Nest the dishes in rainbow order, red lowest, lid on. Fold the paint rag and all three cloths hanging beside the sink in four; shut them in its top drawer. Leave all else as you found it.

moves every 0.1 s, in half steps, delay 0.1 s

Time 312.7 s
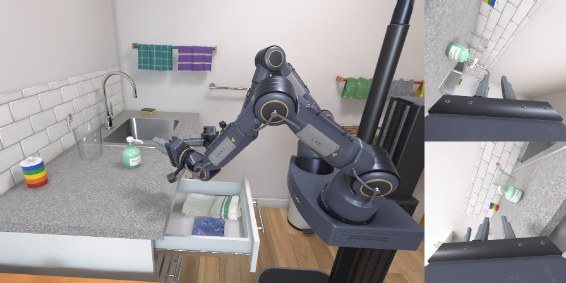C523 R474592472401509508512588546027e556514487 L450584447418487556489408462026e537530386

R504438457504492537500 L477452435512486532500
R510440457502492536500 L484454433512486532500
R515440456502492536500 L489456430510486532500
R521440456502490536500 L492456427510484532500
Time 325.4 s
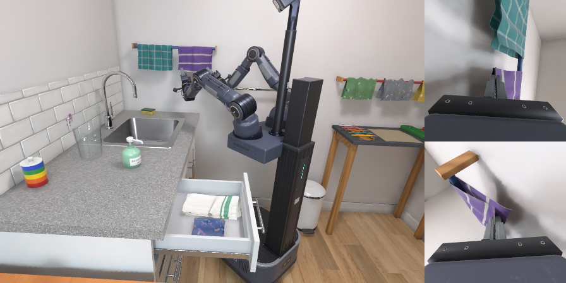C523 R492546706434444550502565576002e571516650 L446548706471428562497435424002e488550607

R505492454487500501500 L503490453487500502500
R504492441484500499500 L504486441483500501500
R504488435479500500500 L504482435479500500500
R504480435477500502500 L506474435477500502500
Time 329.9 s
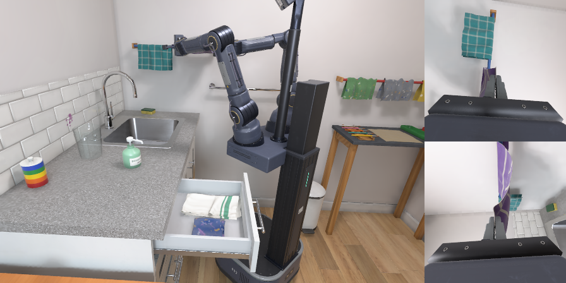C523 R492506639433497575500600503002e607493607 L445506639470497595500400497002e509498517

B463542509
B461545510
B459547511
B457549511
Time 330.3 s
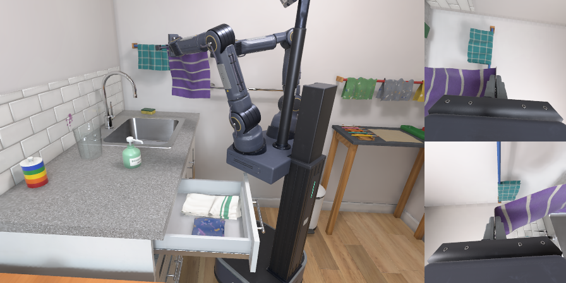C523 R487505610431497573500600503002e603493584 L440505609467497594500400497002e507498492

B455550511
B453553512
B453554512
B452555512
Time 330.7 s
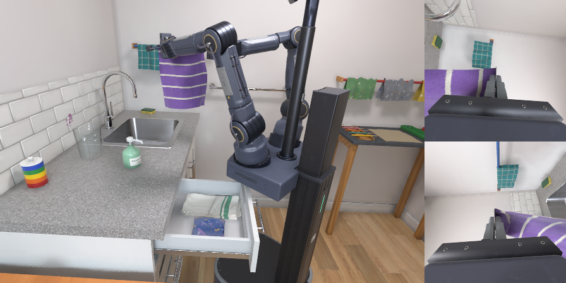C523 R482505578429497570500600503002e599493556 L435505575464497593500400496002e506498460

B451555512
B451555513
B451556513
B450556512
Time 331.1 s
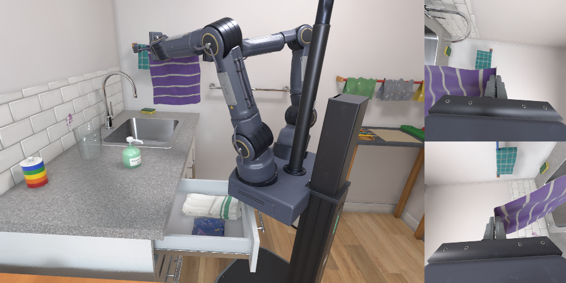C523 R478505542426497568500600503002e595493524 L431505537460497592500400496002e506498426

B449557512
B451556513
B452555513
B453553512
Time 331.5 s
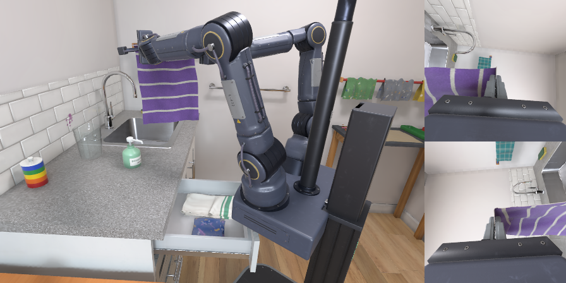C523 R475505510424497565499600503002e593493493 L429505504457497590500400496002e508498390

B453553511
B455551511
B457548511
B458548511
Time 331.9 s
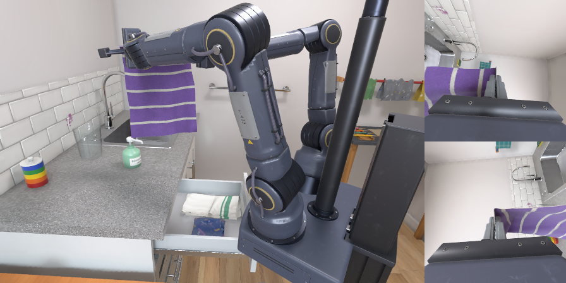C523 R473505471422497562499600504002e592493463 L427505464454496589501400496002e510498358

B461545510
B464541509
B466539508
B469535508
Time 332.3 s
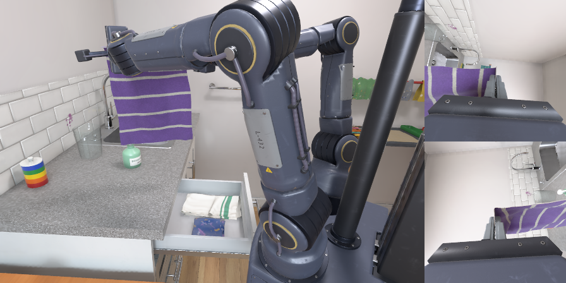C523 R473505443420497560499600503002e591493437 L427506433451497587501400496002e513498330

B472532507
B475529507
B478525506
B481522505
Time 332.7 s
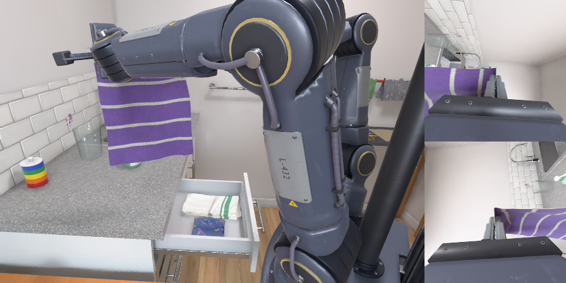C523 R473505422419497558499600503002e592493419 L427505411449497586501400496002e516498310

B485518504
B488514503
B491509502
B494506501
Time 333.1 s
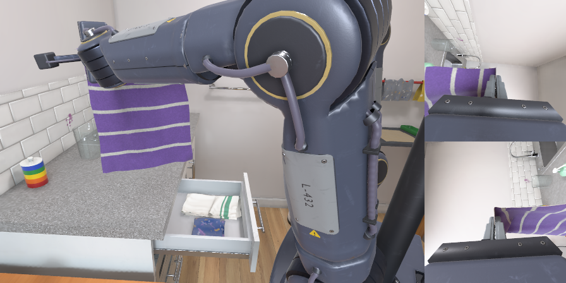C523 R473505410418497557499600503002e592493409 L428505399448497585501400496002e518498299

hold
hold
hold
hold
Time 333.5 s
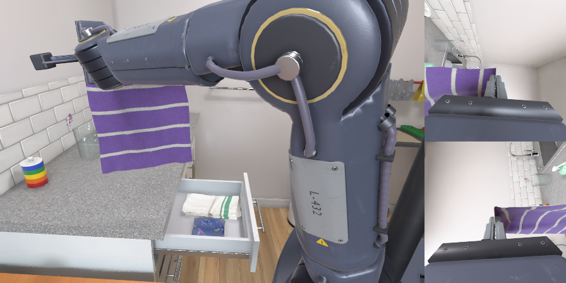C523 R474505408418497557499600503002e592493406 L428505397448497585501400497002e518498297

hold
hold
hold
hold
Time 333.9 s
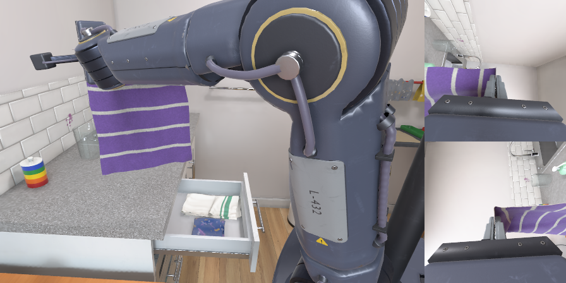C523 R474505408418497557499600503002e592493407 L428505396448497585501400497002e518498296

hold
hold
hold
hold
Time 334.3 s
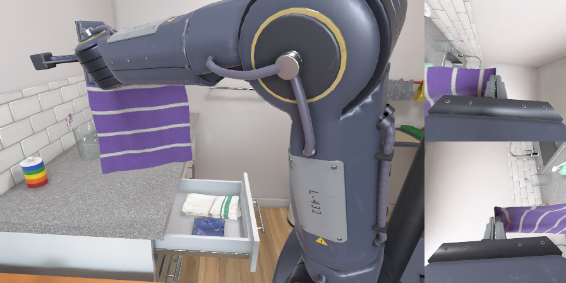C523 R474505408418497557499600503002e592493407 L428505397448497585501400497002e518498296

hold
hold
hold
hold
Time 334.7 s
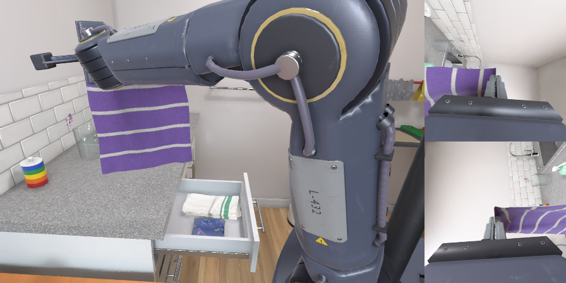C523 R474505408418497557499600503002e592493407 L428505397448497585501400497002e518498296

hold
hold
R502504499 L502504501
R501510496500502500500 L498510499500502500500
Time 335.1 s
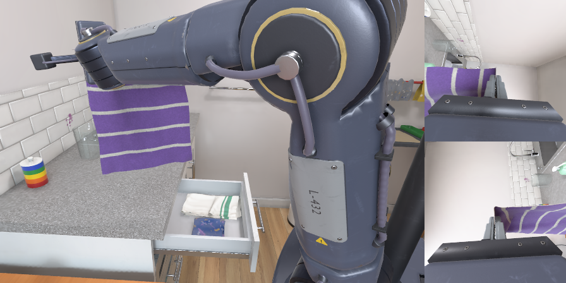C523 R474505408418497557499600503002e592493407 L428505397448497585501400497002e518498296

R498520493498506499500 L496520499498506499500
R495528488498506499500 L492526498498506499500
R494536486498508501500 L488534499498508501500
R494542484498510501500 L488542499498510501500
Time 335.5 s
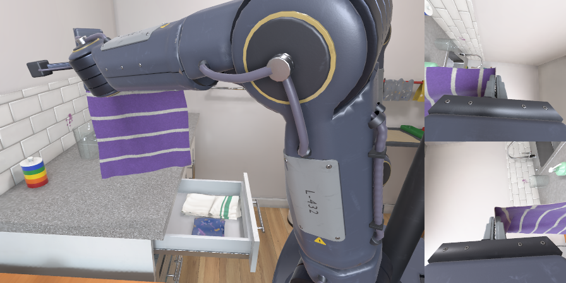C523 R473509407419498559500600503002e589494405 L427509397450497587500400497002e516498297

R491548481498510499500 L486550498498512499500
R490552478498510499500 L484552498498512499500
R491554479496512499500 L484552499496512501500
R491552481496512499500 L484552499496512501500
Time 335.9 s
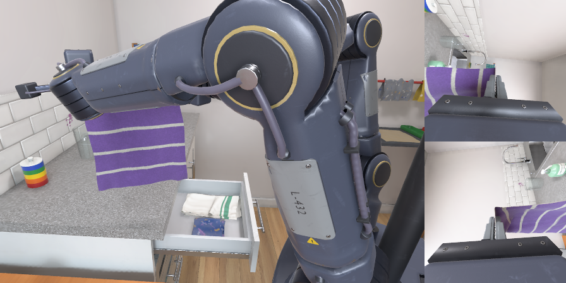C523 R470520402424499565499600501002e580495400 L423520396458499591500400499002e511500301

R491550481496512501500 L484552498496512499500
R491554481498512501500 L484554498496512499500
R491552481498510499500 L485550500498512501500
R493552481496510499500 L487550501498510501500
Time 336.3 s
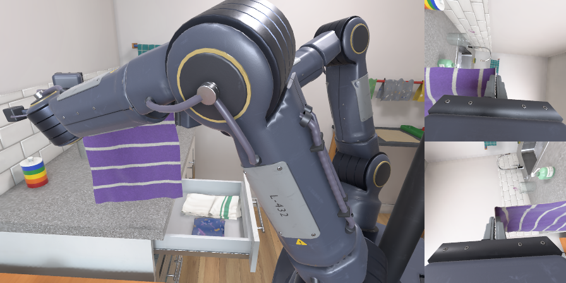C523 R468531398430501571499600499002e570498393 L419532396466502594500400502002e503504304

R494548486496510499500 L491544504498508499500
R496542491498508501500 L496538507496506499500
R500536500498504501500 L499534512496504501500
R502532509496502501500 L502528515496502501500
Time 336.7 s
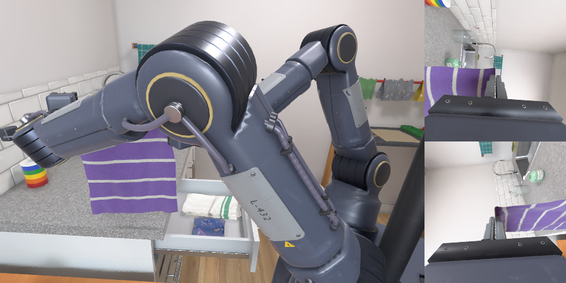C523 R465542395435502576500600497002e562503387 L416542396472504596500400504002e496509307

R502532515496502499500 L503528520
R503530520496502499500 L504526522496500501500
R504526522496500501500 L504524524
R505522526 L504520528496500501500
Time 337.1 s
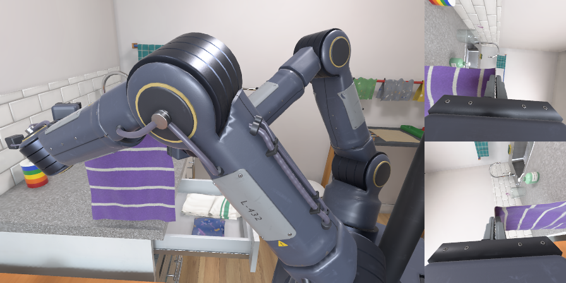C523 R465549397436504577500600494002e559504387 L415548400473506596500400506002e493511310

R506520531496500499500 L506518531
R505518533496500499500 L505514533496500499500
R505514533496500501500 L505512533
R507512535496500501500 L505512533496498501500
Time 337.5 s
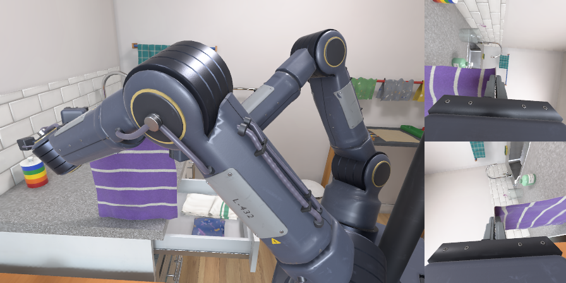C523 R465554403436506577500600492002e558504390 L416553406473508596500400509002e491513313

R505512535496500501500 L505512535
R505514535 L507512535498500501500
R505514535496500501500 L505514533496500501500
R505514533 L503512532496500501500
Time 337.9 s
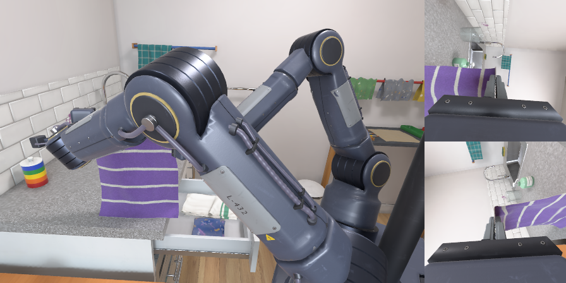C523 R466557411436508577499599489002e559504393 L416556414473510596500401511002e490515317

R507514533496500501500 L505514533496500501500
R505516533496500501500 L506518531496500501500
R505520535496500501500 L505522533496500501500
R505526533494500500500 L505528535494500500500
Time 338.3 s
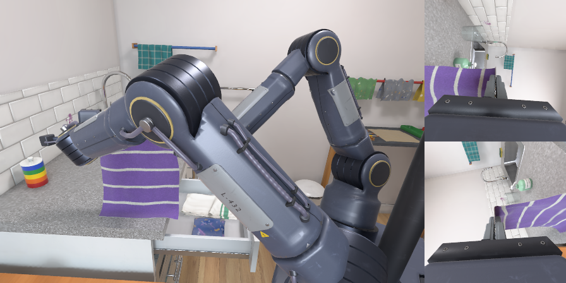C523 R466561418436510576499599486002e559504397 L416559420473513595501401514002e488517322

R505530533492500500500 L505530535492500500500
R505534535492500500500 L505532533492500500500
R505536535492500500500 L505534533492500500500
R504536537492500500500 L505536535491498502500
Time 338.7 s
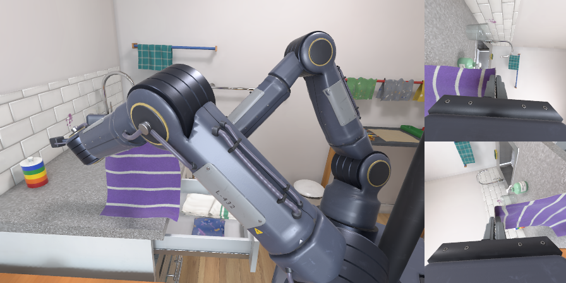C523 R466567425436514576499598481002e558505401 L417566428473518595501402519002e487520328

R504536537492500500500 L505536535493498502500
R505536535491500502500 L505536535494500500500
R505536533491500502500 L505534533492500500500
R505538533492500500500 L505534533491500502500
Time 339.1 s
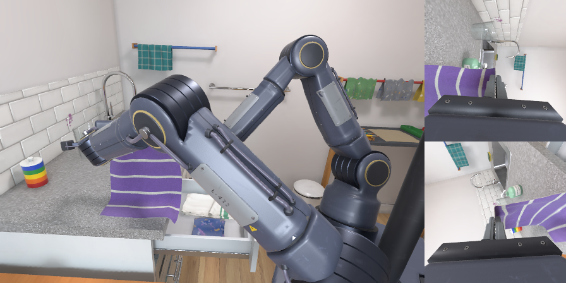C523 R467574432436518575499597476002e556507404 L417573434472523593501403524002e485525334

R505536535492500500500 L505536533491500502500
R505536535492500500500 L505536533492500500500
R505536535491500502500 L503534532492500500500
R505538535491500502500 L505534535492500500500
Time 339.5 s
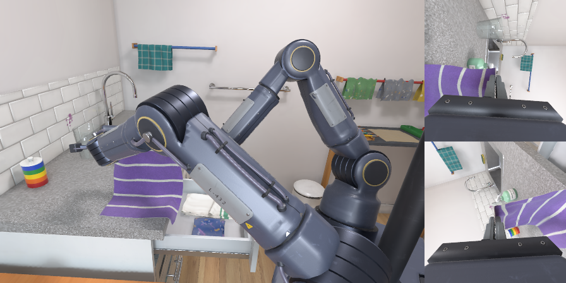C523 R467584440436523574499595469002e553510409 L417582442473529592501405531002e485529341

R505536535492500500500 L505536535491500502500
R503534532492498500500 L505536533491498502500
R503534532492498500500 L505534533491500502500
R505536533491500502500 L504534530494500500500
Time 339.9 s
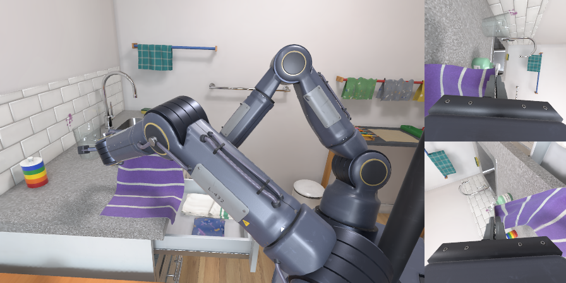C523 R467591447436527572499593464002e551513413 L417589449473534590502407536002e485535349

R504530528 L503528526494500500500
R504524524496500501500 L503524520
R504516516496500501500 L504514514496500501500
R504510509496500499500 L504510509
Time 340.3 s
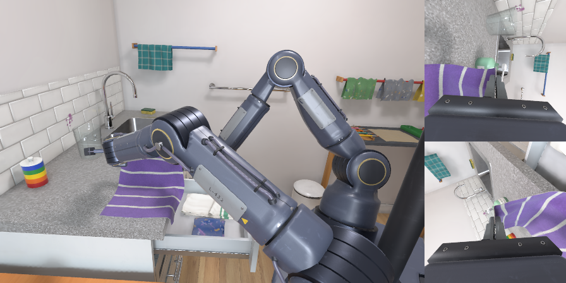C523 R468599454436530570498591459002e549516418 L418597456473539588502409541002e486541356

R503506505498500499500e499508512 L503504505
hold
hold
hold
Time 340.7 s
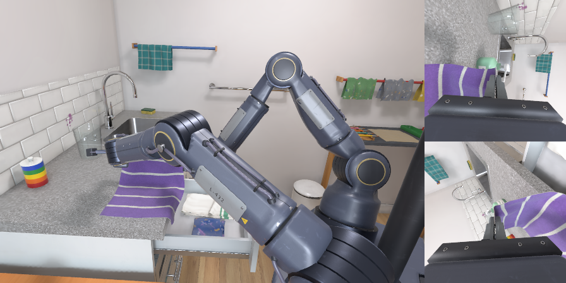C523 R468601456436531570498591458002e549517420 L418599458473540587502409542002e487543357

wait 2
R501498498 L501498496
R501498496
R501498496
L503498497
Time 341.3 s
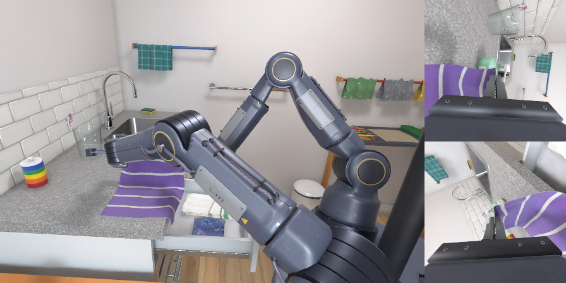C523 R468600455436531570498591458002e549517420 L417599457473540587502409542002e486543357

hold
hold
hold
R502500494 L502500492
R501500488498500499500 L502502486498500499500
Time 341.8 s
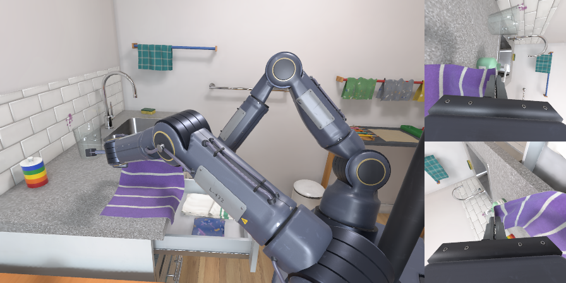C523 R468600455436531570498591458002e549517419 L418599457473540587502409542002e486543357

R502504478496500501500 L502504478496500501500
R502506471496500501500 L502506470496500501500
R502508465494500500500 L501508461494500500500
R501510459494500500500 L501514452492500500500
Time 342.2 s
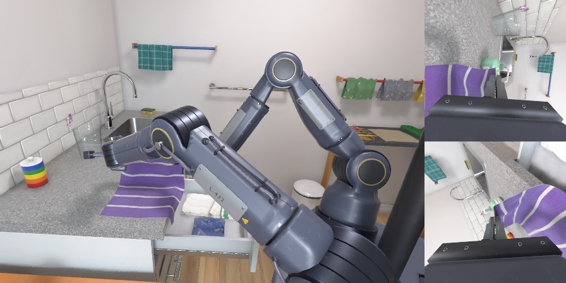C523 R467602450436533569498589455002e549517418 L417600452472542586502410544002e486540355

R503514453492500500500 L502516449492500500500
R502514451492500500500 L503518447492500500500
R502516451489500501500 L503518447489500501500
R502520451489500501500 L503520447489500501500
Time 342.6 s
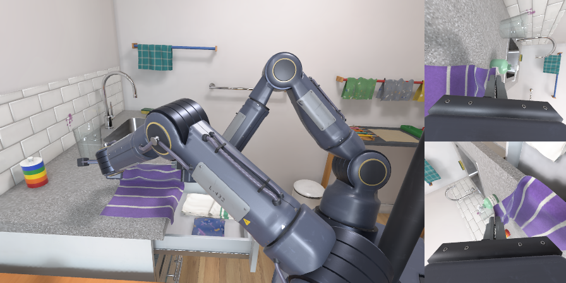C523 R468605441436537567498587450002e547517415 L417604441472548584502413550002e485536350

R501522452491500502500 L502524449489500501500
R500524454492500500500 L500528448492500500500
R502528457490500499500 L501530452492500500500
R502530457489500501500 L502530455489500501500
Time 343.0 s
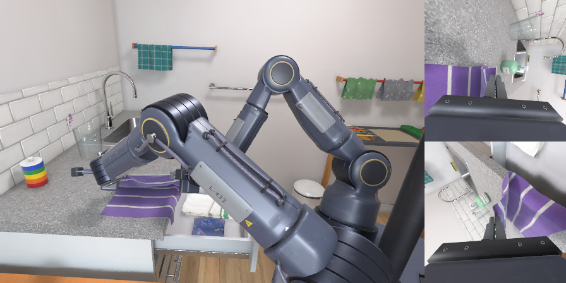C523 R467609432436541565498583445002e544519411 L417609432472553580502417555002e485532345

R503532459489500501500e480520496 L502532457489500501500
R503534461489500501500 L504538457489500501500
R504538466489500501500 L503540461490500499500
R503538468489500501500 L502540463490500499500
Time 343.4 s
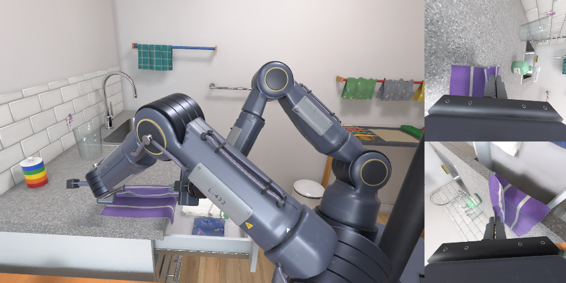C523 R468617422436546561497578438002e540523409 L418617421472559576503421562002e483532342

R502538470490500499500 L504540464489500501500
R503536474492500500500 L503538468491500502500
R504530478494498500500 L503534476492500500500
R503526482494498500500 L504528480494500500500
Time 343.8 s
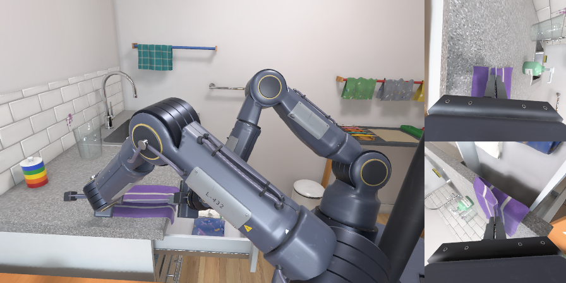C523 R468626416436550558497574433002e536528408 L417626414472564572503426567002e482533341

R501518488494500500500 L504518485496500501500
R503512490 L503512488
L502506494498500499500
L502500499
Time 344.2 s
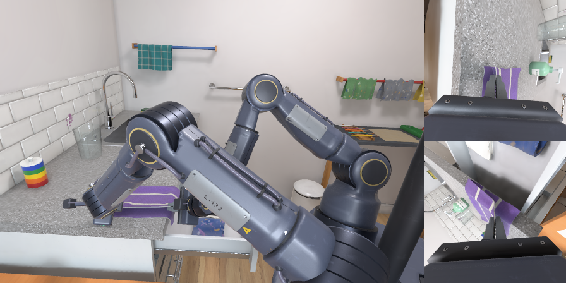C523 R468630414435552556497572431002e534531407 L418630411472566570503428569002e481535341

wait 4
L504498501
R504500501
hold
L502498501
R502498501
hold
R502496501500500500510 L502496499499500502510
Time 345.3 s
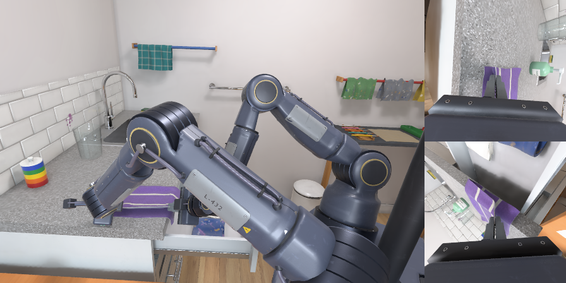C523 R468630414435552556497572431002e534531407 L418630411472566570503428569002e481535341

R502494499500500500507 L502494499499500502507
R504492495499500502513 L504492495500500500513
R503490490 L502490492
R504488485500500500500 L502488486
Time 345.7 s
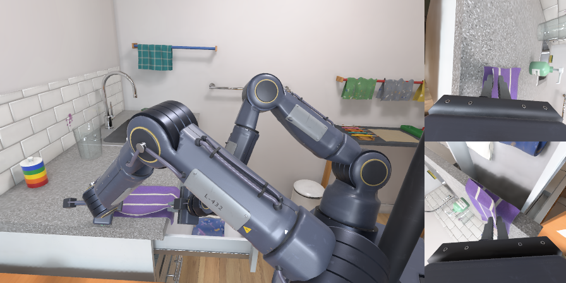C523 R468629414435552556497572431008e534530407 L418629411472566570503428569012e481534341

R508488479 L502486480
R511486476500500500508 L501486473500500500508
R510486474 L501486473
R510482474500500500504 L501480475500500500505
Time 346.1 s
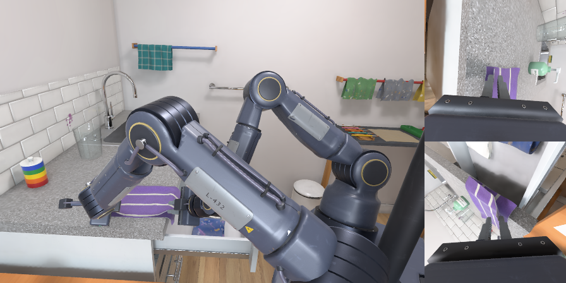C523 R469626409435552556497572430016e535528404 L417627407472566570503428569016e481532338

R510474478 L502474480
R509460482500500500510e516478501 L503460482500500500509
R509448484 L503448482
R511442484500500500507 L502440484499500502507
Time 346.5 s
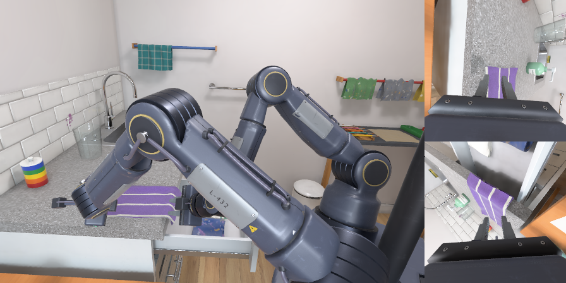C523 R470621404435552556497572431030e537525402 L417622402472566570503428569030e483527335

R511444484 L502442486
R510454488500500500503 L503454488500500500503
R506468493 L502468492
R503480497 L503482497
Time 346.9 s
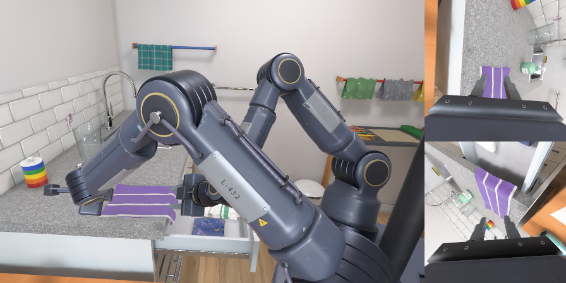C523 R472610401435552556498572430040e543517402 L417610399471566570503428569040e488520333

R502492499 L502492499
hold
L502498501
hold
hold
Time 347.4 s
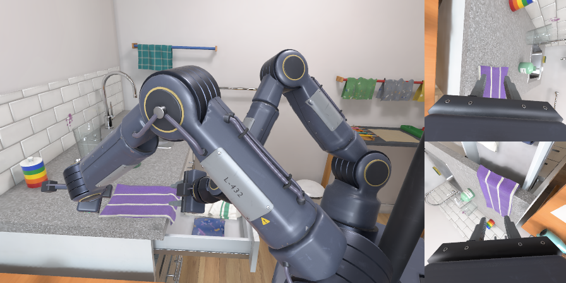C523 R472608400435552556498572430040e545516402 L417608399472566570503428569040e489519333

B500495504
B499487510
B499477517
B499467524
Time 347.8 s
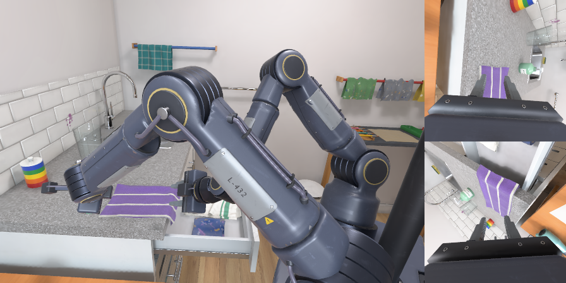C523 R473608401434552555499572431040e545516404 L418608398470566569501428569040e491519333

B499458531
B498451536
B499446541
B499440545
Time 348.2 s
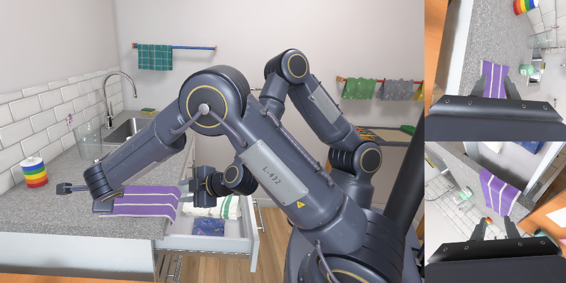C523 R479608405429552548505572431040e550516414 L424608397464566566495428569040e502519339

B499435548
B499432550
B499430552
B499431552
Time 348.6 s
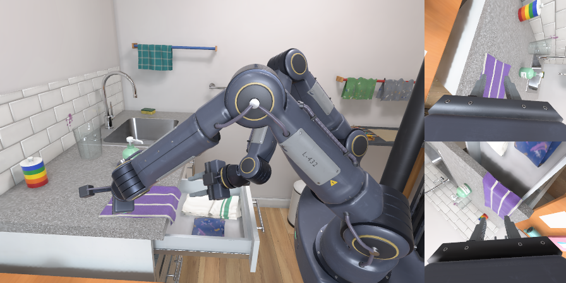C523 R485608411424552539514572432040e555516431 L432608396456566561486428568040e518519350

B500431552
B500434549
B499437546
B499443543
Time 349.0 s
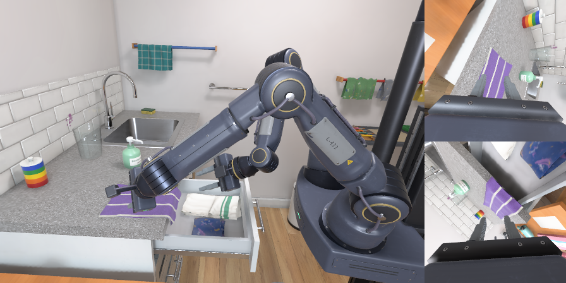C523 R492608421418552525526572435040e558516449 L443608397446566552475428565040e533519363

B499451537
B499458532
B498466525
B499475518
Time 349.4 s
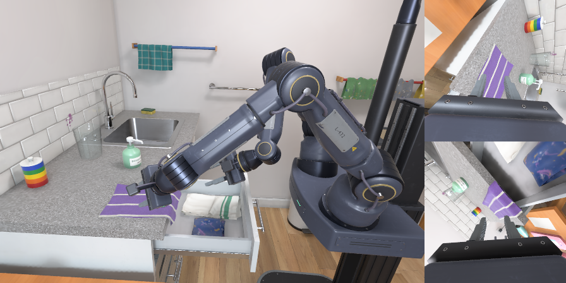C523 R496608427416552516532572438040e558516463 L449608398441566546468428562040e544519375

B499484512
hold
hold
hold
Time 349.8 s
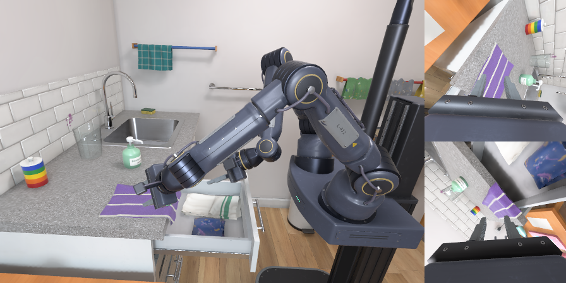C523 R497608429416552514534572439040e558516468 L451608398440566545466428561040e547519380

hold
hold
R500500506502498501500 L509498505502496501500
R500502508506494502503 L517500505506492502503
